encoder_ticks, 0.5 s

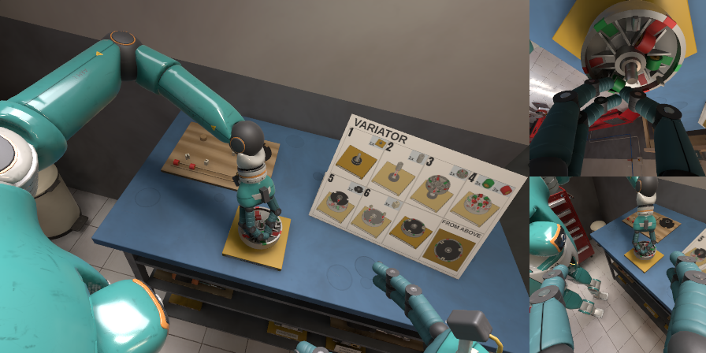R joints 64 52 -16 99 125 -90 50, 403 -97 330, -25 83 -50, 97 25 -5, 126, tips 0 -75 146, 12 74 147, -12 74 147. L joints 79 74 -77 113 -80 52 62, 440 158 83, 10 -44 -89, 98 18 1, 1, tips 0 11 145, 12 -13 147, -12 -2 144. Torso joints 479. Base. Camera 217 -133 687, 37 55 -75, 90 -41 14
2772,2639,1867,3175,3468,1023,2622,126,0,-75,146,12,74,147,-12,74,147,2947,2885,1176,3336,1133,2642,2758,1,0,11,145,12,-13,147,-12,-2,144,479,0,0,2048

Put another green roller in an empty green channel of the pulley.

2772,2639,1867,3174,3469,1023,2621,126,0,-75,146,12,74,147,-12,74,147,2956,2846,1173,3269,1197,2708,2728,0,0,4,142,12,-3,144,-12,-1,144,479,0,0,2048
